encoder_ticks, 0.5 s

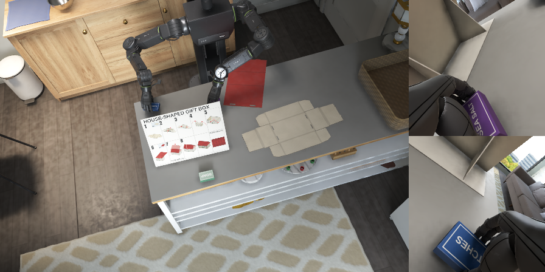R joints -40 65 40 121 52 -68 35, 397 -475 778, -2 0 -100, 94 -33 -2, 47, tips 13 7 104, 18 67 105, 3 67 105, -11 66 102, -24 63 92. L joints 101 9 -114 99 61 -43 64, 487 -112 786, 1 -1 -100, -72 69 -1, 65, tips 13 0 104, 18 -77 105, 3 -78 105, -11 -78 102, -23 -71 93. Torso joints 567. Base. Camera 1733 -264 2518, -51 2 -86, 24 96 -12
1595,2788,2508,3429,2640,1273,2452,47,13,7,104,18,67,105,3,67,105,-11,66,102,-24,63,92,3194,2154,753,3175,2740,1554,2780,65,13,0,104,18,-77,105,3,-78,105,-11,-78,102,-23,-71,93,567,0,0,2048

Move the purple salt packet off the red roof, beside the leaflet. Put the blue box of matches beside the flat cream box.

1570,2902,2552,3258,2665,1185,2586,32,13,19,103,18,59,104,3,63,104,-11,64,101,-24,63,92,3263,2328,745,3336,2685,1522,2851,50,12,-13,105,18,-70,106,3,-75,105,-11,-76,102,-24,-74,91,567,0,0,2048
